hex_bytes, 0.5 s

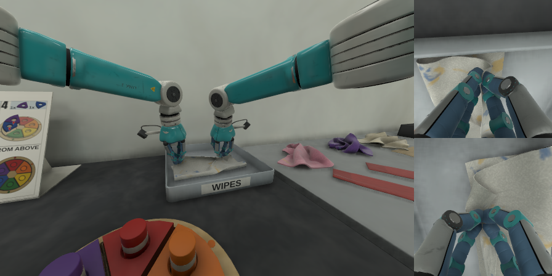R 57 196 493, 4 95 30, -54 27 -79, 1, tips 0 -6 123, 6 0 122, 0 9 122, -11 0 123. L -102 195 437, 5 99 16, -87 -3 49, 0, tips 0 4 124, 8 0 128, 0 -9 126, -6 0 128. Base. Camera 242, 0 27 96, 100 0 0

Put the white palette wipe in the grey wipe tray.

7CD7F08A98317EA7C0FFF8008008008008008008008008008008008007D983B8967DD7FB802FFF800800800800800800800800800800800800800800800
